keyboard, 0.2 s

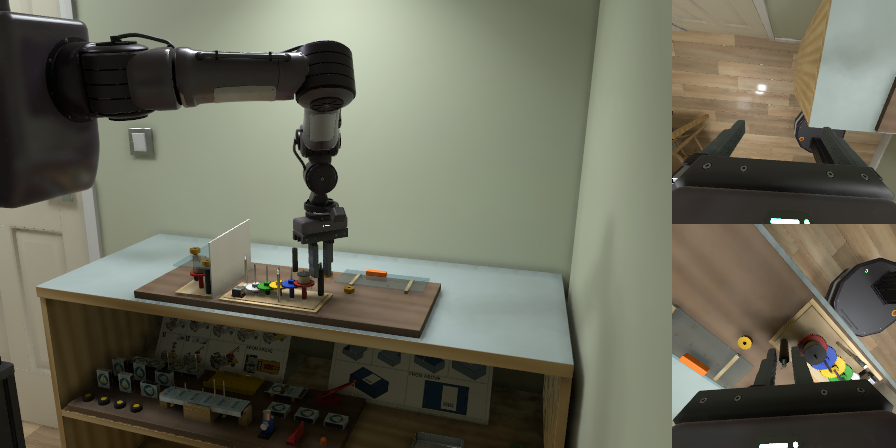R -34 414 1173, 0 100 0, -86 0 -52, 21. L -799 207 1456, 0 100 0, 95 0 -32, 110. Base. Camera 497, 0 25 97, 100 0 0

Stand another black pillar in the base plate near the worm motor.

R> a1 r16 w1
